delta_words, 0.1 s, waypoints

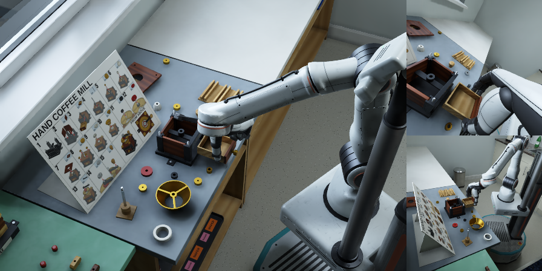R 58 1312 1140, -1 100 1, 42 -1 91, 75, tips 22 18 177, 33 114 178, 9 114 178, -14 61 80, -31 59 72. Base. Camera 1389, 0 74 67, 100 1 0

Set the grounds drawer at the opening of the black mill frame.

R down 14 near 2 tipnear 1 close 14t501520498i499490499m500490498r500500500l501500501 B500500500
